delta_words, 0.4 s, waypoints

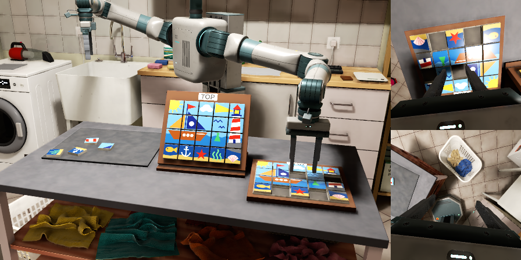R -532 310 1932, 0 100 0, -17 0 99, 128. L 353 545 1127, 0 100 0, -98 0 19, 60. Base. Camera 610, 0 35 94, 100 0 0

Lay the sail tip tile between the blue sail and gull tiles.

R right 0 tipaway 0 L left 165 up 11 near 12 ccw 1 B500500500
